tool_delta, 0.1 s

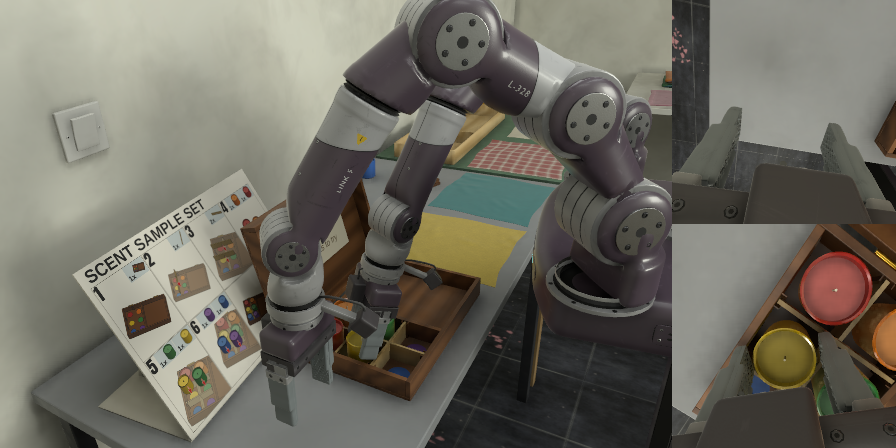R 9 593 747, -26 96 -6, -24 0 97, 60. L -72 517 547, -1 100 0, 51 0 86, 73. Base. Camera 650, -3 45 89, 100 6 0

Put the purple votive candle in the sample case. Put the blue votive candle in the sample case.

R503500490 B500500500
